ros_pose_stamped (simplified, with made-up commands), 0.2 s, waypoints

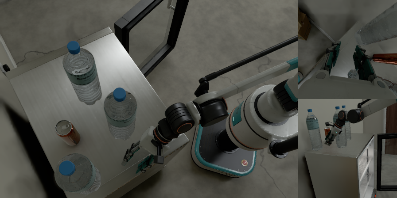R 617 493 1112, 38 53 -76, 93 -22 31, 50. Camera 600 623 1995, 4 -39 -92, -96 -27 8
pose: {position: {x: 0.6172, y: 0.4930, z: 1.1122}, orientation: {x: -0.703, y: -0.620, z: -0.338, w: 0.080}}
gripper: {position: 0.0497}

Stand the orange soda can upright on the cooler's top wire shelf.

pose: {position: {x: 0.6272, y: 0.5060, z: 1.1133}, orientation: {x: -0.782, y: -0.518, z: -0.340, w: 0.076}}
